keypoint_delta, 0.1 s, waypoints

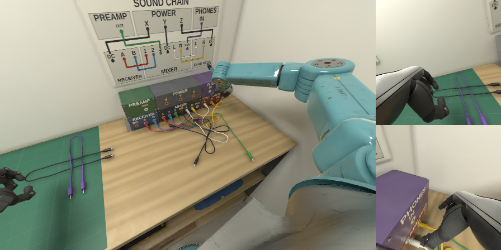R 160 413 630, -31 87 39, 92 17 36, 53, tips 18 2 125, 14 96 126, 6 44 74. L -444 390 158, 3 88 47, 76 29 -58, 12, tips 17 -28 107, 17 -66 108, 6 -44 74. Base. Head -33 45. Camera 509, 0 71 71, 100 0 0

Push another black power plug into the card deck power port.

R500501500483497494516502507t498487498i501509498m500500500 L500500500497498503505501498t499501500i500500500m500500500 B500500500 E499500
